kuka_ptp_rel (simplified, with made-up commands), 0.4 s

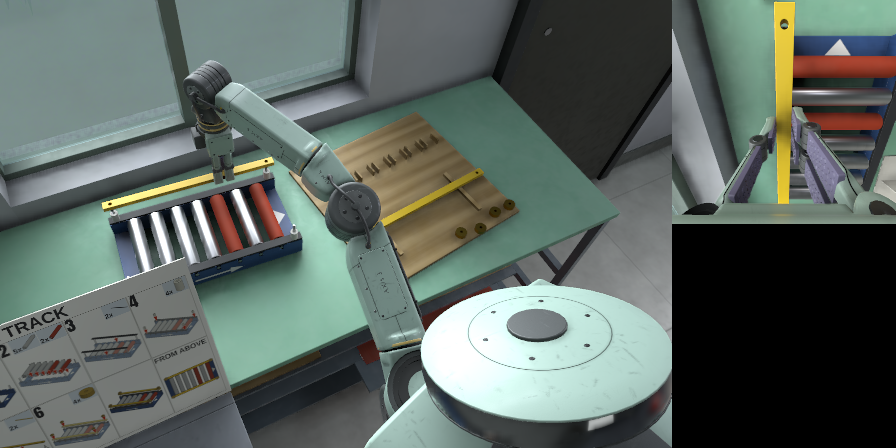R joints 28 112 -93 42 -73 104 125, 880 -62 113, 0 0 -100, -94 33 0, 17. Torso joints 604. Base. Camera 132 344 1083, 40 -42 -81, -67 -74 5

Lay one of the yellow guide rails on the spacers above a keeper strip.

PTP_REL {A1 0.49, A2 -0.53, A3 -0.05, A4 1.24, A5 -0.05, A6 -0.78, A7 0.63}
GRIP(8.7)
